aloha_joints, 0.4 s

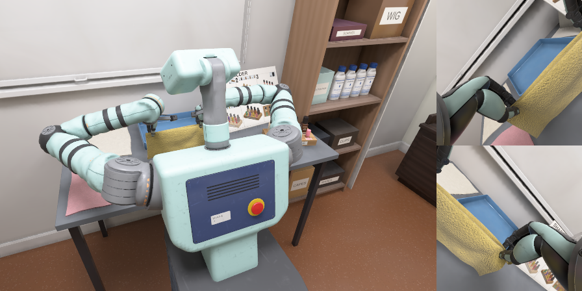R joints 101 58 -61 134 101 -125 137, 489 -86 173, 14 0 -99, 99 0 14, 3, tips 13 31 105, 18 48 105, 4 46 106. L joints 91 59 -50 136 103 -132 135, 489 111 172, 13 0 -99, -99 0 -13, 4, tips 12 -29 104, 16 -46 105, 4 -46 106. Torso joints 120. Base. Camera -394 222 707, 75 -34 -56, -38 -92 4
[1.581, 1.022, -0.865, 2.374, 1.797, -2.303, 2.351, 0.05, 0.012, -0.029, 0.104, 0.016, -0.046, 0.105, 0.004, -0.046, 0.106, 1.760, 1.006, -1.058, 2.338, 1.758, -2.178, 2.394, 0.03, 0.013, 0.031, 0.105, 0.018, 0.048, 0.105, 0.004, 0.046, 0.106, 0.120, 0.000, 0.000, 0.000]

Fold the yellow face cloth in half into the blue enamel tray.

[1.580, 1.022, -0.865, 2.375, 1.796, -2.303, 2.351, 0.00, 0.015, -0.048, 0.097, 0.016, -0.034, 0.099, 0.004, -0.038, 0.102, 1.760, 1.006, -1.058, 2.338, 1.758, -2.178, 2.394, 0.00, 0.015, 0.054, 0.095, 0.017, 0.036, 0.100, 0.004, 0.037, 0.102, 0.120, 0.000, 0.000, 0.000]
